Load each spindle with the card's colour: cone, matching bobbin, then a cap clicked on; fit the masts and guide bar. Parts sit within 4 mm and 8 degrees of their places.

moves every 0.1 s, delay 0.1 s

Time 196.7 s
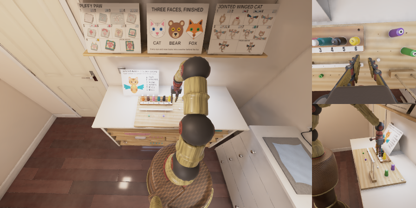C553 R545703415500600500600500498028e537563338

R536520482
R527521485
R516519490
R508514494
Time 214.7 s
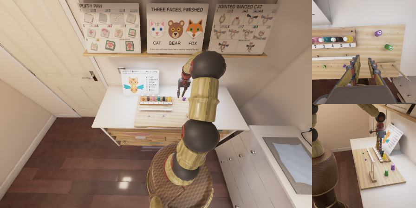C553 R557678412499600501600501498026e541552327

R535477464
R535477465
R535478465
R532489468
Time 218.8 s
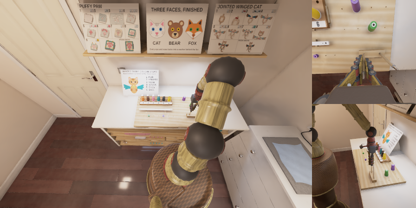C553 R581697388500600500600500498006e553553321

R474491535
R469498542500500500500
R468498542
R468497539
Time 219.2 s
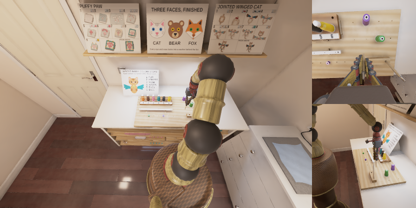C553 R570693403500600499600500498006e549555327

R468496538
R468496539
R469497541
R469498540
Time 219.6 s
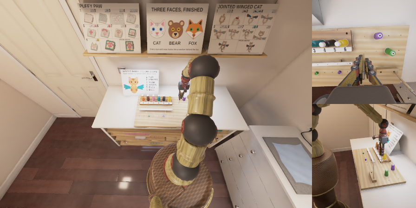C553 R555692423500600499600500498006e542562340

R469498540
R471499536
R475501530
R481503522
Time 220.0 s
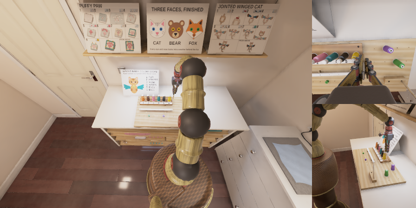C553 R543693439500600499600500498006e537571349

R487504515
R493504509
R496503504
R498502500
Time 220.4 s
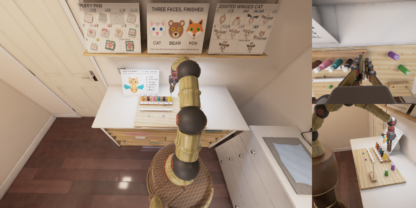C553 R540695444500600499600500498006e535574352

R499501499
hold
hold
hold
R500503498
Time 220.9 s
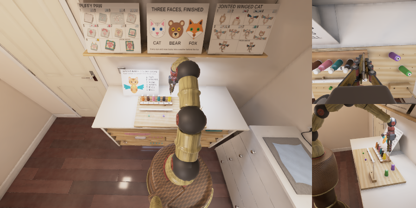C553 R539696445500600500600500498006e535575353

R500507497
R500510497
R499509498
R499509498
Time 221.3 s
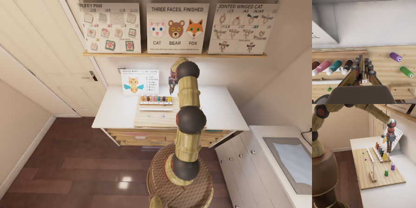C553 R539700444500600500600500498006e535577354

R500508498
R500504498
hold
hold
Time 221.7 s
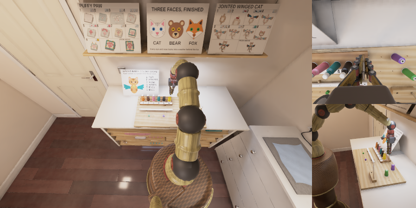C553 R539704444500600500600500498006e535579355

hold
hold
R499498498500500500518
hold
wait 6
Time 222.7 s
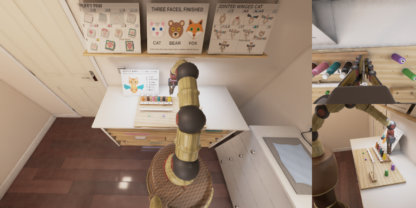C553 R539704444500600500600500498006e535578355

hold
hold
hold
hold
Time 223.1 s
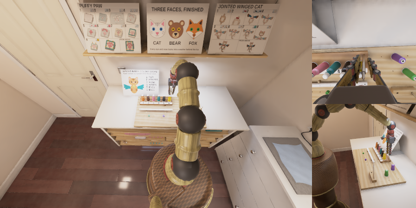C553 R539704444500600500600500498024e535579355

R500493498
R500485498
R500473494
R500463487
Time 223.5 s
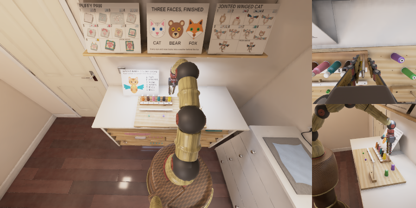C553 R539701444500600500600500498024e535577354

R501463474
R502473460
R512482454499500500503
R526484459499500500503
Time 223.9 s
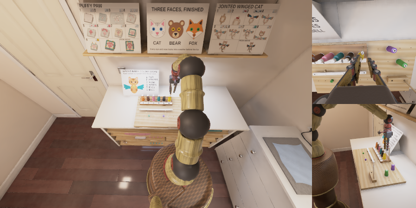C553 R540687431500600501600500498024e536561339

R538484465499500500503
R543484469499500500503
R544483470
R543482470
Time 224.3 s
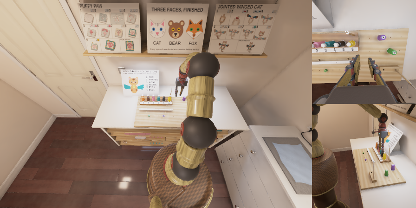C553 R554682419500600501600500498027e541555331

R543481471
R544481471
R544482471
R544482471
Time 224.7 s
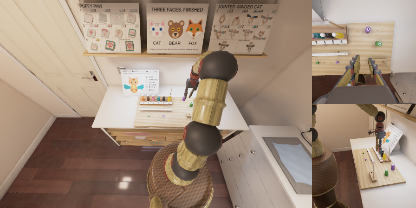C553 R572674406499600501600501498027e547549321

R544482470
R545482471
R542491472
R537507475
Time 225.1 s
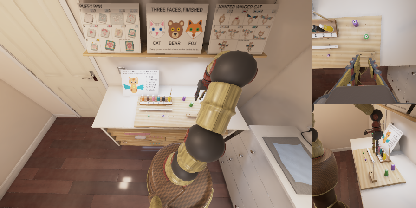C553 R591667394499600500600501498027e552545312

R525527482
R512543492
R502550498
R499548499
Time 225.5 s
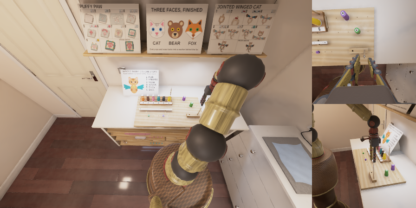C553 R602678388499600500600501498027e558548314

R499540498
R500530498
R500520498
R500512498
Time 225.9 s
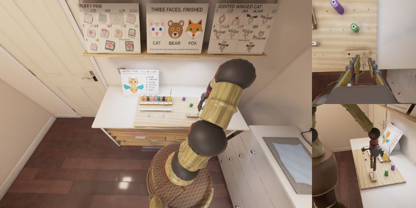C553 R602696387500600499600500498027e562556321

R500507498
R500503499
hold
R499499499
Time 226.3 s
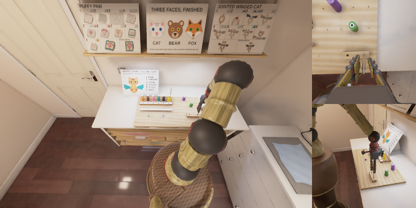C553 R602701387500600500600500498027e564558323

hold
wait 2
R500502498
R501507497
R500508497
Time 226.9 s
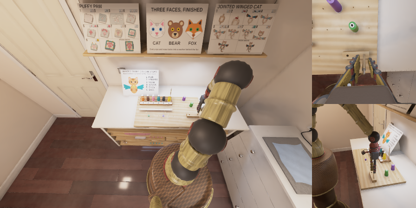C553 R602702387500600500600500498027e564559324

R500506498
hold
hold
R499498498500500500473
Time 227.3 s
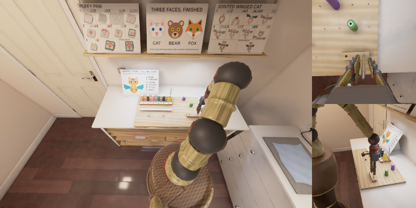C553 R602705386500600500600500498027e565560324

hold
hold
hold
hold
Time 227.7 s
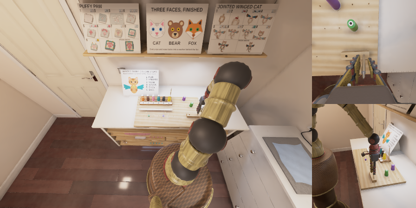C553 R602704386500600499600500498023e565560324

hold
hold
hold
hold
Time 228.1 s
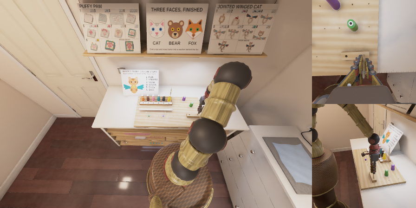C553 R602705386500600499600500498007e565560324

hold
R500497498
R500489498
R499480499
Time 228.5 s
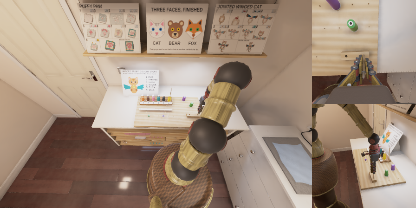C553 R602704386500600500600500498006e565560324

R495470500501500500500
R488464503
R473466508501500501500
R460474513502500500500
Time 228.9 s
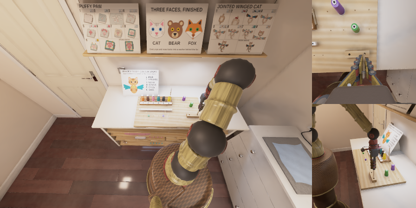C553 R599693387500600501600500498006e560554319

R452483517503500500500
R449488518503500501500
R449491517503500501500
R450491517504500501500
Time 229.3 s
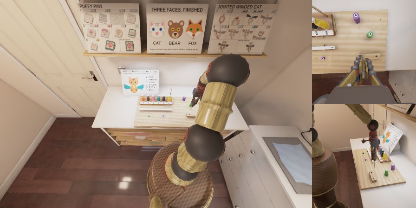C553 R581685394501600504600499498006e551549317

R450492516504500501500
R449492516504500501500
R449492517504500501500
R449492517504500501500
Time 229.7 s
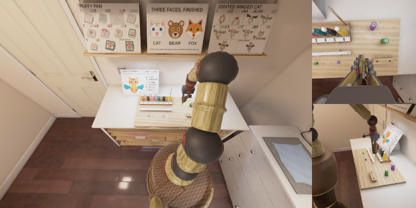C553 R559683402501600509600499498006e541547317

R449492517504500501500
R449491518504500501500
R449491518503500501500
R448492517503500500500
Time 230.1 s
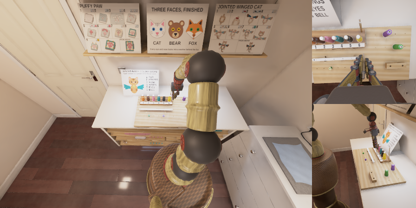C553 R537680410501599514600499498006e533547318

R448492517504500500500
R449493517504499501500
R449492517504499501500
R449492517504500501500
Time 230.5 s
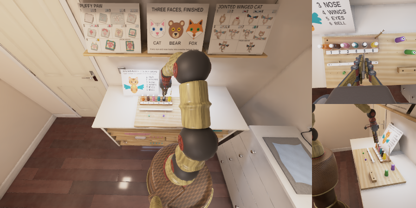C553 R515677419501598519600499498006e525548321

R449492517504500501500
R449492518504500501500
R449492517504500501500
R450493517504500500500
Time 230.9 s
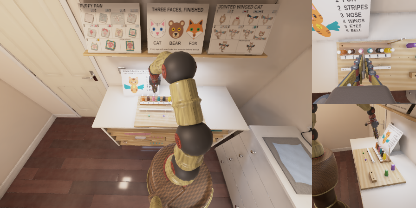C553 R493674427501597523600499498006e516551324

R450494518
R451498519
R456511520497499501500
R463524521493499501500
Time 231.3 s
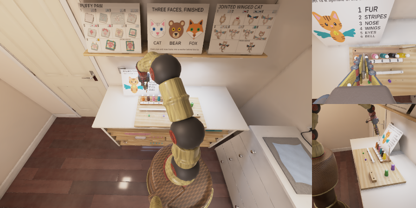C553 R469673436502597526600499497006e503560334

R477535520489500502500
R490539517487500502500
R499535511489500501500
R503526506492500501500
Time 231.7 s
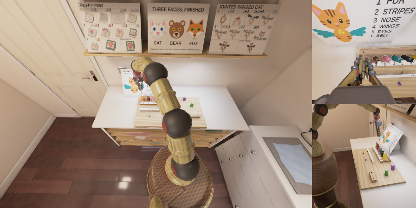C553 R460687443501599510600499498006e498575347

R503515502495500501500
R501508501497500501500
R500504501499500500500
R500502500499500500500
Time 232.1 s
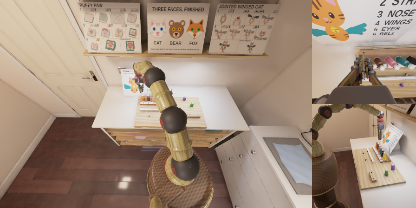C553 R460695445500600501600500498006e497585354

R501501500
hold
hold
R501498498
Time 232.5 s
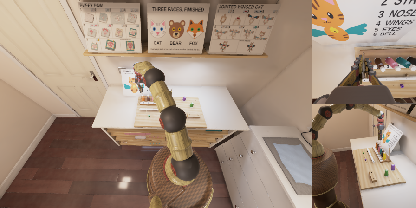C553 R460697446500600500600500498006e497586355

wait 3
R501498499
hold
hold
R502502498
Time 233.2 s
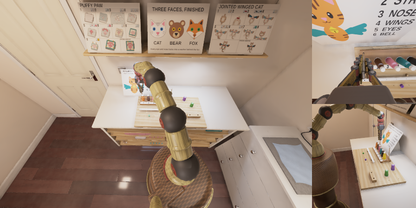C553 R460697446500600500600500498006e497586355

R502507498
R501510498
R500509499
R500510499
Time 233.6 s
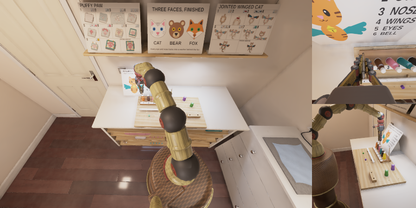C553 R461699446500600500600500498006e496588356

R501514499
hold
R501515498
hold
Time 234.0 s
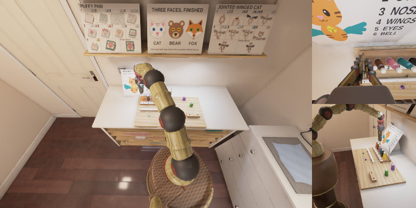C553 R460699448500600500600500498006e495590359

hold
R501506498
R501498498
R500494499
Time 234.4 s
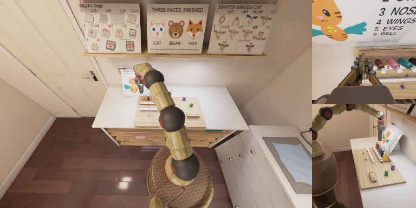C553 R460699448500600500600500498006e495590358

R499492499
R500491498
hold
hold
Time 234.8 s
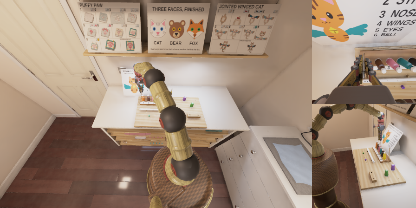C553 R460697446500600500600500498006e496587355

hold
hold
R501498499
R501498498
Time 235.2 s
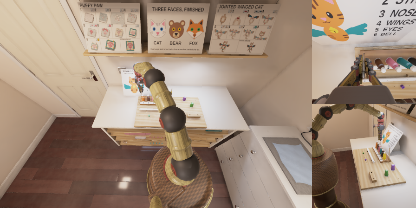C553 R460698446500600500600500498006e496587355

R502500498
R501502498
R501502499
R501502499
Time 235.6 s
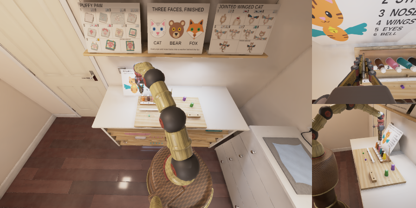C553 R460698446500600500600500498006e496587356

R501502499
R501502498
R500502499
R501503499
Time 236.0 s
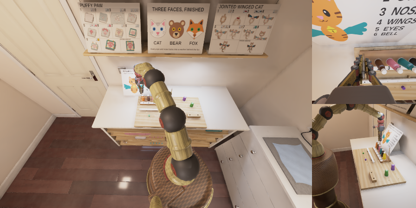C553 R460700446500600500600500498006e496588356

R501503499
R501503499
R501502499
R500501499
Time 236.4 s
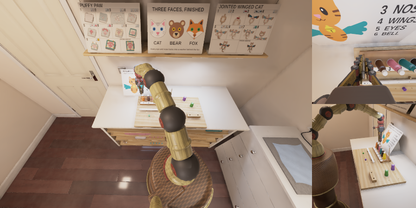C553 R460702446500600500600500498006e496589356

R500501498
R501500498
hold
R501499499
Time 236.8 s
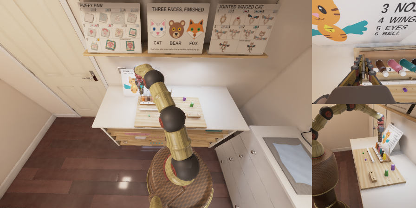C553 R460703446500600500600500498006e496590357

hold
hold
R501499499500500500518
hold
hold
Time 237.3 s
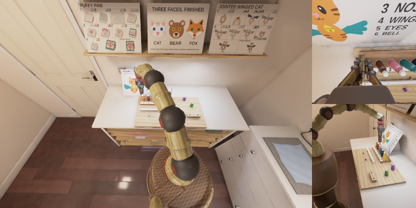C553 R460703446500600500600500498006e496590357

hold
hold
hold
hold
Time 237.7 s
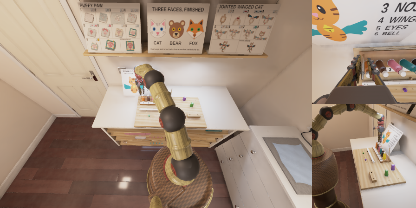C553 R460704446500600500600500498024e496590357

hold
R500493498
R500485498
R500473494
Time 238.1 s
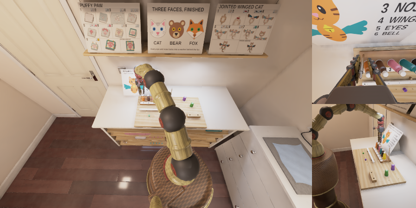C553 R460703446500600500600500498024e496590356

R501462487
R501464474500501500508
R502476459500502500500
R506491457499506502500
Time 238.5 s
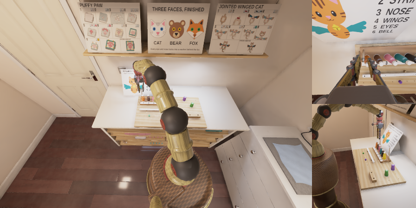C553 R460690440500600501600500497024e498578350

R512501469499513504500
R517507483498517506500
R518509489498518507500
R518508490498518507500
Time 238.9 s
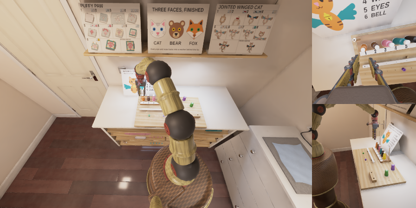C553 R464689428494600501598506481032e502568343

R517507488498518506500
R517506488497518506500
R517507488497517506500
R517508489497517506500
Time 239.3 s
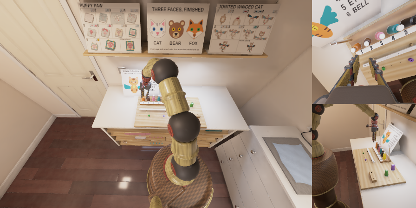C553 R471693423485599500588514455032e508565340

R517508489496518506500
R517507489496517507500
R517507488496517507500
R517507488495517506500
